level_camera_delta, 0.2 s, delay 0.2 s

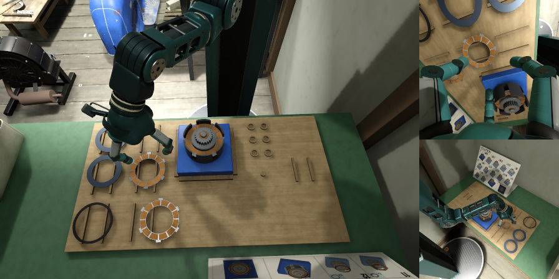R -165 507 249, 1 100 1, 71 -1 71, 87, tips 0 -51 153, 45 26 152, -45 26 152. Base. Camera 1450, -1 89 46, 100 1 0

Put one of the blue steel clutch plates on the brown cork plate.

R408536480500523501501t500500500i500500500m500500500 B500500500
